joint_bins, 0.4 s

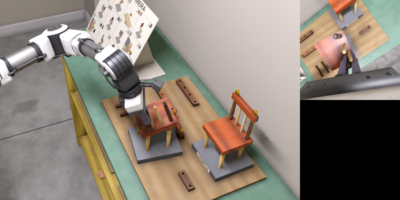R joints -29 88 72 111 -77 -96 -55, 727 -218 193, 33 -15 -93, -40 -92 1, 10. Torso joints 612. Base. Camera 397 -911 1020, 32 64 -70, 91 -42 2

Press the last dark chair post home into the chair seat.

128 129 127 128 127 127 128 0 128 128 128 128
